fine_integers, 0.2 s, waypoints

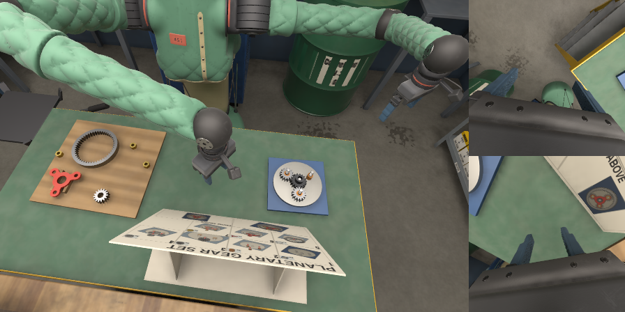R 720 150 96, 0 0 -100, 78 -63 0, 55. L 494 704 130, 0 0 -100, 50 -87 0, 110. Camera 1044 203 746, -50 -1 -86, -4 100 2
72043,15009,9611,-28308,-13593,-1,5479,49422,70398,12960,-30340,-8140,53,11000

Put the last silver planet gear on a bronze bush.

72894,9601,9312,-28333,-13598,61,5479,49433,70396,12961,-30339,-8137,58,11000
